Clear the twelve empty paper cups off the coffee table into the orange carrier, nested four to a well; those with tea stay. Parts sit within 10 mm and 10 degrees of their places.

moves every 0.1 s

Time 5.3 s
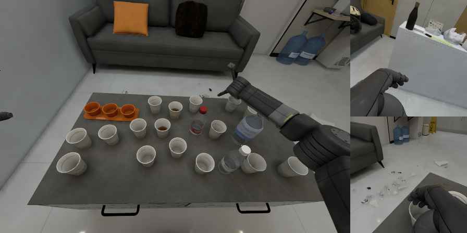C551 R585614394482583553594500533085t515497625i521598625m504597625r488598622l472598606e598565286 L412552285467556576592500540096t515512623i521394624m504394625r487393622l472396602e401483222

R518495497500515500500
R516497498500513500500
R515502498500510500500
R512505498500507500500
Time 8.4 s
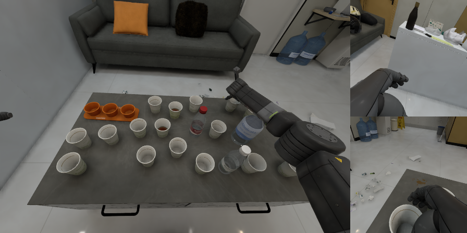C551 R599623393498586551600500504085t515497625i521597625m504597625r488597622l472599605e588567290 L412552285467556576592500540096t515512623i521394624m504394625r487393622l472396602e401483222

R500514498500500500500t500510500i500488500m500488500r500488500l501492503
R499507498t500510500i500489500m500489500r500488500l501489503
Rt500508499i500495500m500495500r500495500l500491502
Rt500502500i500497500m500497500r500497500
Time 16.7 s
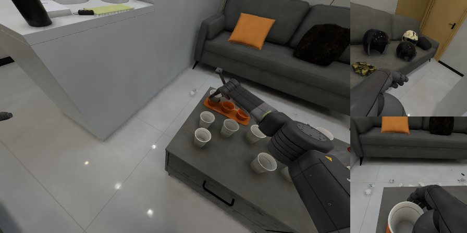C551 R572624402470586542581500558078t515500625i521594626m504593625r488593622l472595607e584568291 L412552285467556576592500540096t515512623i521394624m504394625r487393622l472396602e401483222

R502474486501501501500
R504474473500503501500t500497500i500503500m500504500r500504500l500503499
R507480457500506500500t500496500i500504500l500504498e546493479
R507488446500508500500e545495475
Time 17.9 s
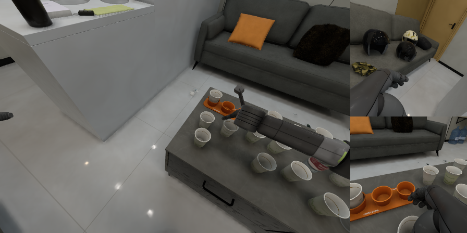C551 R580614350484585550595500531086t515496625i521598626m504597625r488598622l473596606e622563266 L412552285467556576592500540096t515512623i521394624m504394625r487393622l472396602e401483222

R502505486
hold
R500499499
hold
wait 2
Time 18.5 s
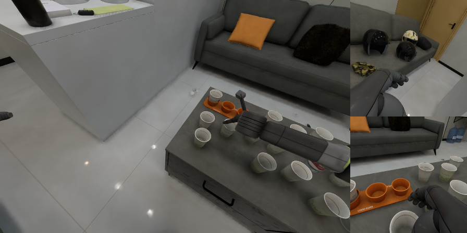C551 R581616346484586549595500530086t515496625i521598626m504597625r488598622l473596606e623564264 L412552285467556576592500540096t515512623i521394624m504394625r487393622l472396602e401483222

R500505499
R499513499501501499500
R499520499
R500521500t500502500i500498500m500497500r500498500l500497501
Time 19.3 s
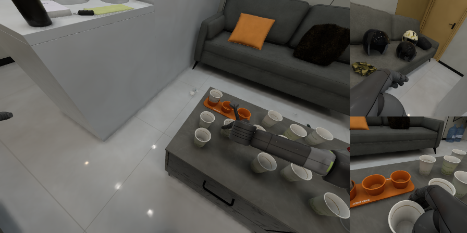C551 R581627346485585550595499530064t515506625i521586626m504586625r488587622l473584611e621569265 L412552285467556576592500540096t515512623i521394624m504394625r487393622l472396602e401483222

Rt500503500i500496500m500497500r500496500l499502499
Rt500502500i500500499m500499500r500495500l499500498
hold
Rt500503500i500499500m500499500r500496500l500498498
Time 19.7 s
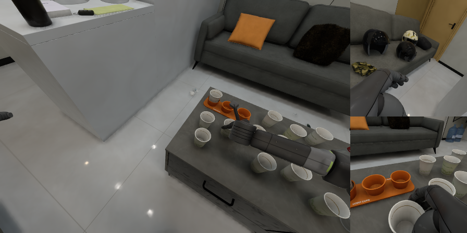C551 R581627346485585550596499530062t515507625i521585625m504585625r488581622l473582610e621569265 L412552285467556576592500540096t515512623i521394624m504394625r487393622l472396602e401483222

Rm500498500
R500494500
R500486501r500499500e500493503
R502478509t500503500
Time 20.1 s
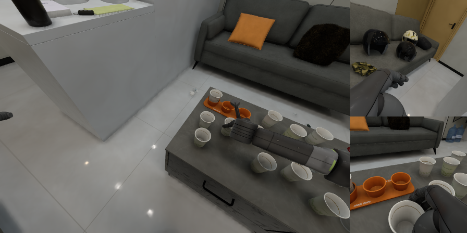C551 R581624347485585550596499530061t515508625i521584625m504584625r488579622l473581609e622567265 L412552285467556576592500540096t515512623i521394624m504394625r487393622l472396602e401483222

R505473520m500498500
R509473533499500500500
R512475544
R513479550e483494521
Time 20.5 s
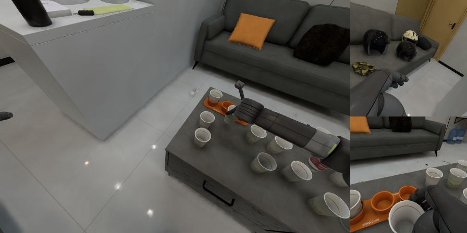C551 R584615360485586549596500530061t515508625i521584625m504584625r488579622l473581609e619564269 L412552285467556576592500540096t515512623i521394624m504394625r487393622l472396602e401483222

R514482552e478494524
R513486550e475496524
R512490546500499500500e473498523
R510496539e474500521
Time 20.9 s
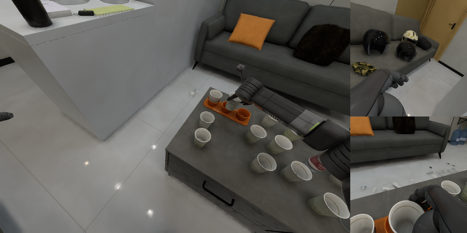C551 R589610380484586548595500530061t515508625i521584625m504584625r488579622l473581609e610563279 L412552285467556576592500540096t515512623i521394624m504394625r487393622l472396602e401483222

R508500529501500500500
R505503517
R502501507
hold
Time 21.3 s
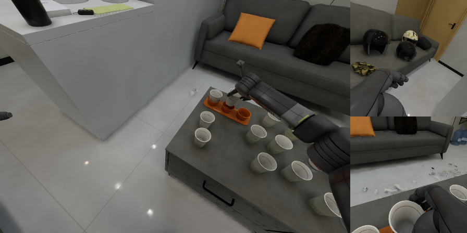C551 R592611389484586549595501530060t515508625i521584625m504584625r488579622l473581609e604563283 L412551285467556576592500540096t515512623i521394624m504394625r487393622l472396602e401483222

hold
R500499499
R500500499
R500504499t499503500i500498500m500498500r500499500l500499500
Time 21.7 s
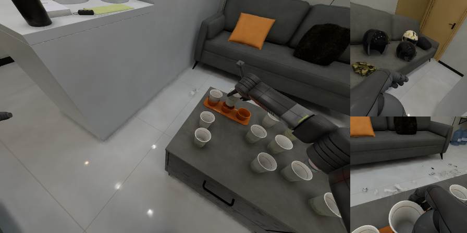C551 R592611389484586549595500530060t515509625i521584625m504584625r488579622l473581609e604563283 L412552285467556576592500540096t515512623i521394624m504394625r487393622l472396602e401483222

R499509499
R499515500
R499519500
R499519499
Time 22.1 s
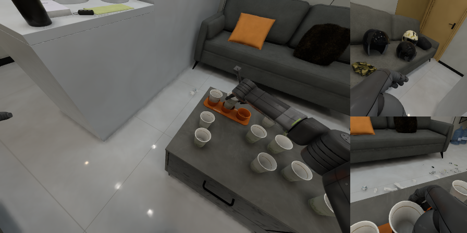C551 R592618389484586549595500530060t514509625i521584625m504583626r488578622l473580609e602566283 L412552285467556576592500540096t515512623i521394624m504394625r487393622l472396602e401483222

R499517499
R500514499
R500510499t501502500
R499506499t500501500i500499500m500499500
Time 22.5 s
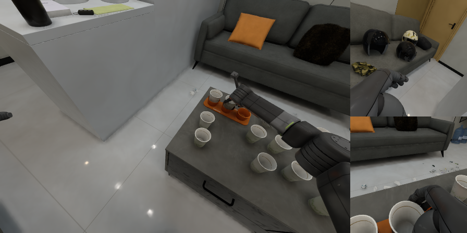C551 R592624389484586549595500530059t515509625i521583625m504583626r488578622l473580609e601569283 L412552285467556576592500540096t515512623i521394624m504394625r487393622l472396602e401483222

R500502499t500499500i500501500m500501500r500501500l500501500
R500500499t500498500i500502500m500502500r500502500l500502500
Rt500498500i500503500m500503500r500503500l500503500
Rt500497500i500503500m500503500r500503500l500503500
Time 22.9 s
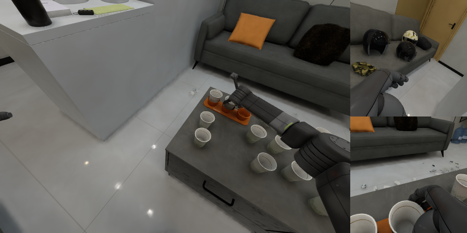C551 R592625389484586549595500530064t515507625i521586625m504586626r488580622l473582609e600569283 L412552285467556576592500540096t515512623i521394624m504394625r487393622l472396602e401483222

Rt500494500i500506500m500507500r500508500l500507500
Rt500494500i500507500m500508500r500513500l500510499
hold
Rm500502500l500504499
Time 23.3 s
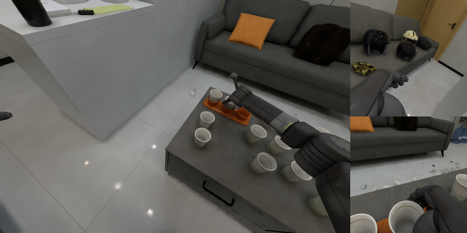C551 R592625389484586549595500530077t515501625i521593625m504593626r488593622l472593608e600569283 L412552285467556576592500540096t515512623i521394624m504394625r487393622l472396602e401483222

R500491499l500503499
R499483499l500502499e502491501
R495473495
R489468490t500498500i500502500m500502500r500502500l500502499
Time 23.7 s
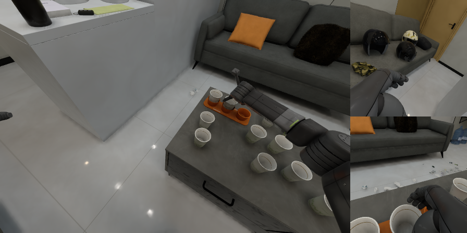C551 R590618388484586549595500530078t515500624i521593625m504593626r488594622l472595607e602566283 L412552285467556576592500540096t515512623i521394624m504394625r487393622l472396602e401483222

R477472481500499500500t500496500i500504500m500504500r500504500l500503499
R465481472500497500500l500503499
R458490466500496500500e508498495
R457495465500496500500e504500497
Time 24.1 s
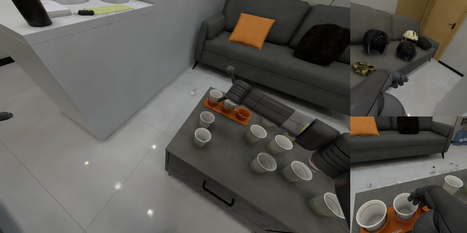C551 R576611377483586549594500534086t514496624i521597625m504597626r488597622l472598606e607564281 L412552285467556576592500540096t515512623i521394624m504394625r487393622l472396602e401483222

R455499464500496500500e500503499
R455503464500496500500e497506501
R459505467500496500500
R465506472
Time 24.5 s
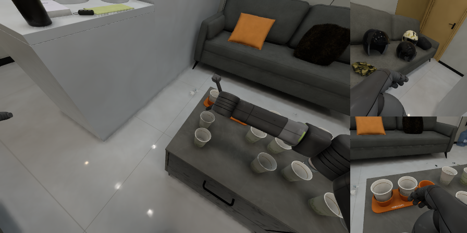C551 R560612363481585548592499538086t514496624i521597625m504597626r488597622l472598606e607566280 L412552285467556576592500540096t515512623i521394624m504394625r487393622l472396602e401483222

R472508478499498500500
R479509484
R488507490
hold
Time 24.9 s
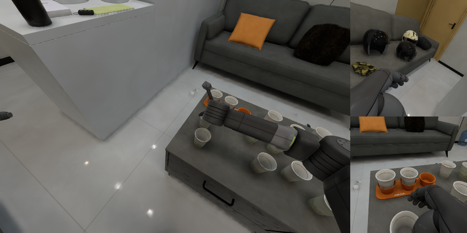C551 R552616357480586547592500540086t514496624i521597625m504597626r488597622l472598606e604569281 L412552285467556576592500540096t515512623i521394624m504394625r487393622l472396602e401483222

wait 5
R500499500
hold
hold
hold
R501505499
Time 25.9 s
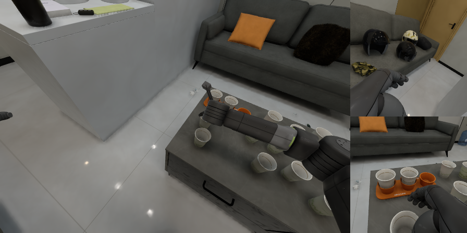C551 R552616357480586547592500540086t514496624i521597625m504597626r488597622l472598606e604569281 L412552285467556576592500540096t515512623i521394624m504394625r487393622l472396602e401483222

R501513499501499501500
R501520499e499506498
R501521499t501502500i500497500m500498500r500498500l500498501
R500519499t501508500i500492500m500492500r500493500l500493503
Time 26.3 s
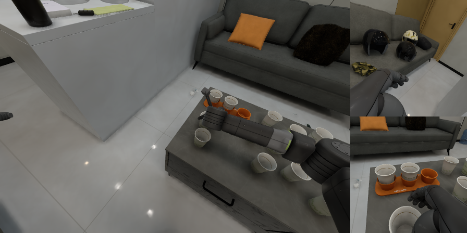C551 R552622358479585548591500540086t515496624i521597625m504597626r488597622l472598606e604571280 L412552285467556576592500540096t515512623i521394624m504394625r487393622l472396602e401483222

R499515498t500511500i500488500m500489500r500489500l500490503
R499508499t500511500i500489500m500489500r500489500l500489502
Rt500502500i500499500m500500499r500494500l500495501
Rt500503500i500499500m500500499r500496500l500498500
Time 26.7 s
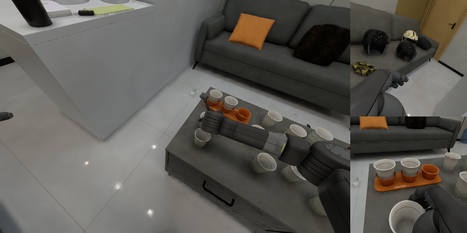C551 R552628357479585548591500540063t515508625i521585626m504586625r488585622l472586609e603574280 L412552285467556576592500540096t515512623i521394624m504394625r487393622l472396602e401483222

Rt500503500i500499500m500499500
hold
Ri500498500r500497500l500497500
Rt500502500r500496500l500496500
R502494500i500498500
R505487501i500498500m500499500
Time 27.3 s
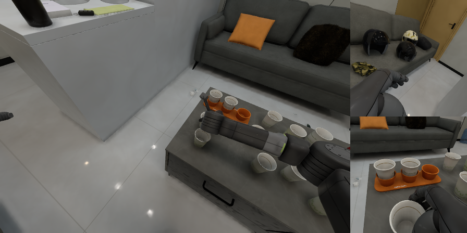C551 R552627357479585547591500540061t515509625i521584625m504585625r488580622l472581609e603573280 L412552285467556576592500540096t515512623i521394624m504394625r487393622l472396602e401483222

R513479503500501500500t500503500
R524474507500502500500m500499500
R536470511500504500500i500498500e517482494
R544469513500504500500e519480492
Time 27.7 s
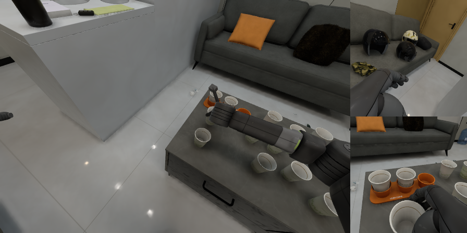C551 R561618360480585548593500538060t515509625i521584625m504585625r488580622l472581609e608568278 L412552285467556576592500540096t515512623i521394624m504394625r487393622l472396602e401483222

R548469514500505499500m500499500e518482491
R550470514500506499500l500499500e515485491
R551473514500507500500e513487492
R553475515500507500500e511488493
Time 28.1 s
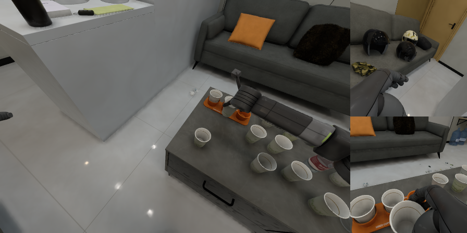C551 R582606366485586549595500530060t515509625i521584625m504585626r488580622l472580609e615561274 L412552285467556576592500540096t515512623i521394624m504394625r487393622l472396602e401483222

R553481515500507500500e508491494
R555486516500506500500e505493496
R551497515500505500500e502497498
R542511512500504499500t500503500i500498500m500498500r500498500
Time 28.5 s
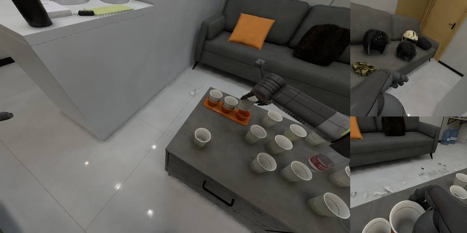C551 R604602373488586550598501522059t515510625i521584625m504584626r488580622l472580609e618558272 L412552285467556576592500540096t515512623i521394624m504394625r487393622l472396602e401483222

R528521508
R514524504
R505518501501501500500
hold
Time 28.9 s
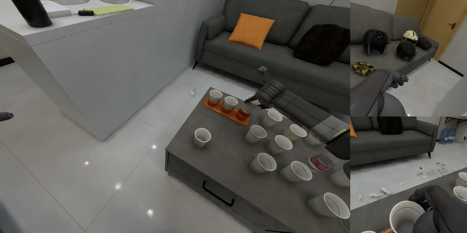C551 R612611376490586550598500520059t515510625i521583626m504583626r488579622l472580609e617561272 L412552285467556576592500540096t515512623i521394624m504394625r487393622l472396602e401483222

hold
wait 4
R499498499
hold
hold
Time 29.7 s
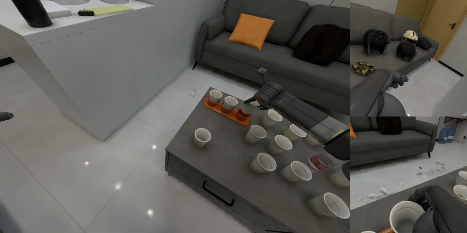C551 R612611376490586550598500519058t515510625i521583626m504583626r488578622l472580609e617562272 L412552285467556576592500540096t515512623i521394624m504394625r487393622l472396602e401483222

R498504499t499504500i500498500l500499500
R497510500500499500500
R498516500
R499518500
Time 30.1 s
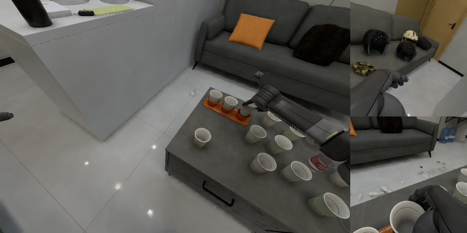C551 R611615376490586550598500520057t515510625i521583626m504583626r488578622l472579609e617563272 L412552285467556576592500540096t515512623i521394624m504394625r487393622l472396602e401483222

R499518500t500503500
R499517499
R499514499e496504503
R500511499t500502500
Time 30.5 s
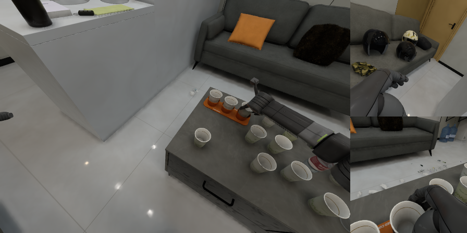C551 R611623376490586550598500520057t515510625i521582626m504583626r488578622l472579609e615566272 L412552285467556576592500540096t515512623i521394624m504394625r487393622l472396602e401483222

R500506499t500501500i500499500
R499502499t500499500i500501500m500501500r500501500l500501500
R499500499t500498500i500502500m500502500r500502500l500502500
Rt500498500i500503500m500503500r500503500l500503500
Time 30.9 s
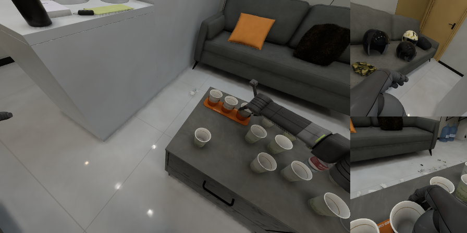C551 R611625376490586550598500520060t515509625i521584626m504584626r488580622l472581609e615567273 L412552285467556576592500540096t515512623i521394624m504394625r487393622l472396602e401483222

Rt500497500i500503500m500503500r500503500l500503500
Rt500494500i500506500m500506500r500508500l500508500
Rt500492500i500508500m500508500r500513500l500512498
Rm500506500
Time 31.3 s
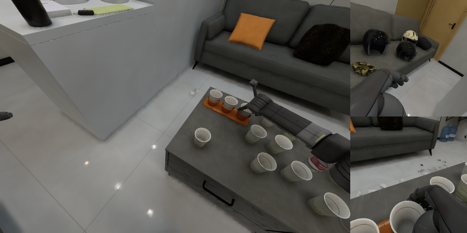C551 R611625376490586550598500520075t514502625i521592626m504592626r488591622l472592608e615567273 L412552285467556576592500540096t515512623i521394624m504394625r487393622l472396602e401483222

R499497499l500505498
R500491499
R500483499
R500476493500501500500l501499501
